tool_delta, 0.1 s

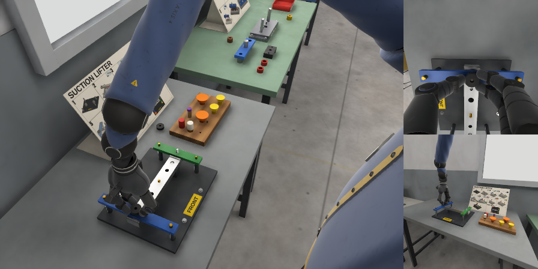R -181 750 465, -1 100 -1, -89 0 45, 21, tips 0 -22 176, 15 21 178, -15 21 178. Base. Camera 856, 0 71 71, 100 0 0

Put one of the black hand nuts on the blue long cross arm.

R501500500500500513484t500524490i500482493m500483494 B500500500
